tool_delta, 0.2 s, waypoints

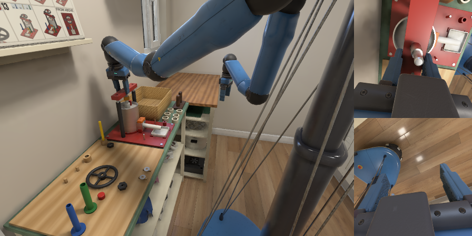R 308 416 1089, 0 100 0, 53 0 85, 94. L -271 307 876, 5 98 21, 97 0 -23, 38. Base. Camera 557, 0 47 88, 100 -1 0

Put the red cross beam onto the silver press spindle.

R499500500 L498501504500500500462 B500500500
